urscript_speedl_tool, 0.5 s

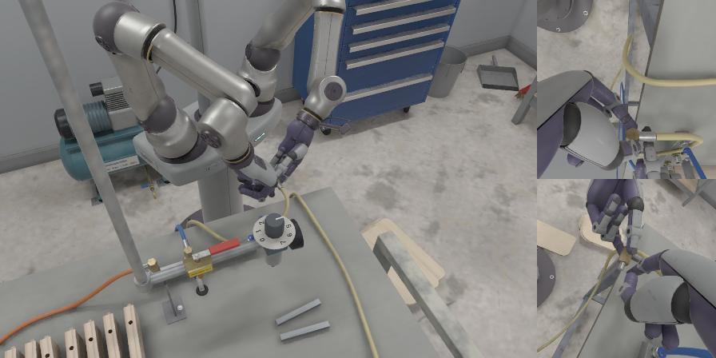R -42 765 632, -31 95 -8, 91 32 28, 0, tips 36 86 104, 29 124 133, 5 28 83, -11 24 77. L 31 772 702, -53 6 -85, 20 -96 -19, 0, tips 17 -39 137, 24 -66 138, 5 -32 80, -11 -27 70. Camera 1754, 1 74 67, 100 -2 0

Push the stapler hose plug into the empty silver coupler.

speedl(in_tool([0.000, 0.000, 0.000, 0.00, 0.00, 0.00]), a=5) # right
rq_move(255) # right
set_thumb([0.000, 0.000, 0.000]) # right
set_index([0.000, 0.000, 0.000]) # right
set_middle([0.000, 0.000, 0.000]) # right
set_ring([0.000, 0.000, 0.000]) # right
speedl(in_tool([-0.021, -0.009, 0.024, 0.00, 0.00, 0.00]), a=5) # left
rq_move(255) # left
set_thumb([0.000, 0.008, 0.002]) # left
set_index([0.000, -0.007, 0.004]) # left
set_middle([0.000, 0.000, 0.006]) # left
set_ring([0.000, -0.002, 0.004]) # left
